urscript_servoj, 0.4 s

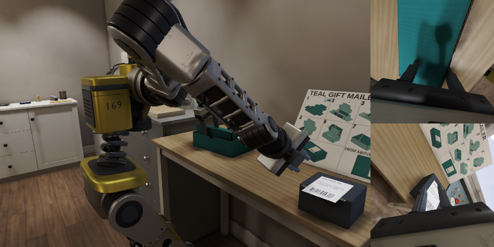R joints 55 136 -99 133 -136 -10 -33, 272 -458 138, 83 7 -55, 54 -29 79, 27. L joints 115 22 -124 116 -97 61 10, 415 79 95, 28 3 -96, -95 -11 -28, 63. Torso joints 358. Base. Camera -278 -805 386, 52 83 -23, 84 -54 -4
servoj([0.9647, 2.3710, -1.7216, 2.3290, -2.3714, -0.1736, -0.5824]) # right
rq_move(192) # right
servoj([2.0003, 0.3840, -2.1630, 2.0264, -1.6850, 1.0637, 0.1689]) # left
rq_move(110) # left
set_torso([0.358])
set_base([0.000, 0.000, 0.0000])

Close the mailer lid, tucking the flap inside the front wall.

servoj([0.8531, 2.3270, -1.8737, 2.0813, -2.4025, -0.5275, -0.9271]) # right
rq_move(187) # right
servoj([1.9344, 0.3941, -2.1547, 1.9425, -1.5687, 1.0498, 0.0341]) # left
rq_move(112) # left
set_torso([0.357])
set_base([0.000, 0.000, -0.0002])
